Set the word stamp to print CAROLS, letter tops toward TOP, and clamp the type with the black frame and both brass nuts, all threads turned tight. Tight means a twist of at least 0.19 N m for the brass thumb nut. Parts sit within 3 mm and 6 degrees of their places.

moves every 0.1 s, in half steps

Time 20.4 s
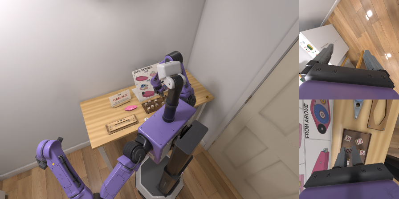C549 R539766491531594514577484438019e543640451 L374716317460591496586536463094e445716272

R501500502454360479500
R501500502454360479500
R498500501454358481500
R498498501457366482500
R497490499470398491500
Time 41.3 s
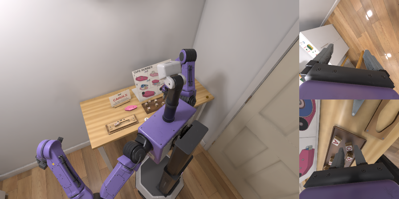C549 R551774486500600500587500450032e566640462 L374716317460591496586536463094e445716272

R501542502
R500526500
hold
hold
R500500500502500499468
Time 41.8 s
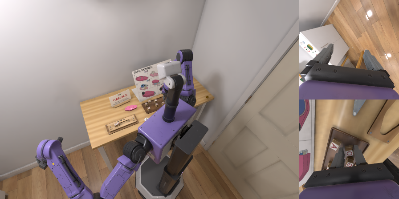C549 R551779487500600500587500450032e563644466 L374716317460591496586536463094e445716272

hold
R500500500500500500500
hold
R500498500
R500490500
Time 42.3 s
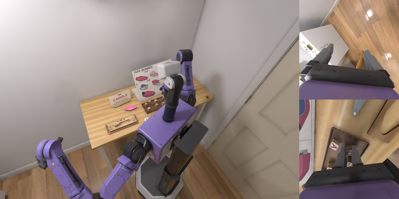C549 R551779487500600500587500450019e563644466 L374716317460591496586536463094e445716272

R500478500
R500456500
R500440500
R502438499
R502450499
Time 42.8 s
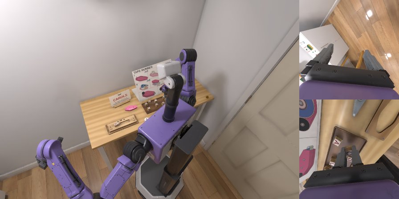C549 R551771487500600500587500450019e568638460 L374716317460591496586536463094e445716272

R502470499
hold
R500496500
hold
hold
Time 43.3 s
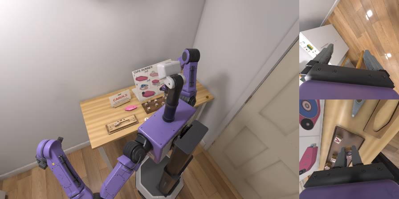C549 R551767487500600500587500450019e570636456 L374716317460591496586536463094e445716272

R496486499502502499500
R489470497503504501500e497482470
R462452491505508503500e488472449
R429442482506512505500e476470438
R394452475508516506500e455478443
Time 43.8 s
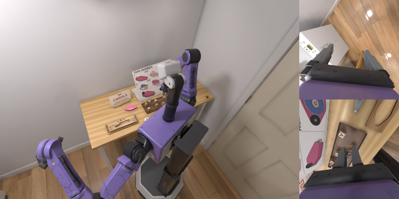C549 R544760485499600503584503446019e568633450 L374716317459591496586536463094e445715272

R371468469509518508500
R358486463507520510500
R355496458507520515500
R357500451505520515500
R357500444503520516500
